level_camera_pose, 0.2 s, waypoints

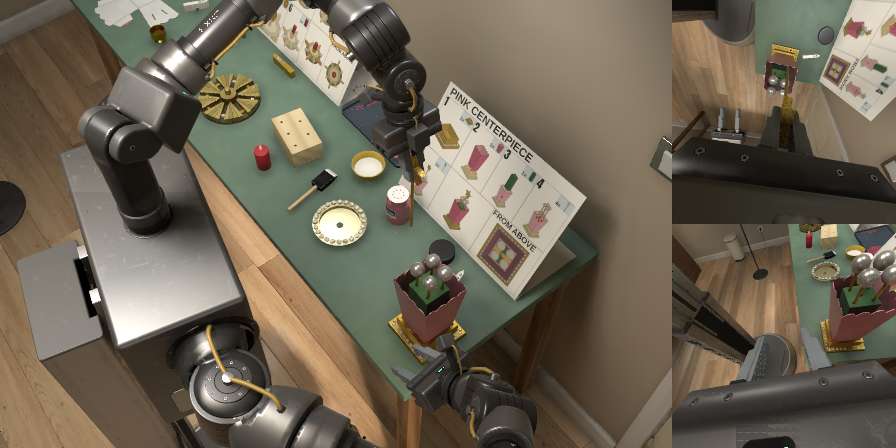R 54 1294 593, -55 57 62, 75 0 66, 45. L 73 1092 862, 13 97 -20, 84 0 55, 12. Base. Camera 1565, -5 82 57, 100 6 0
R513824398445557562575500566045 L518773466513597480584500555012 B500500500

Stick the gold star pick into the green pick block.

L526774446514597480583500556008
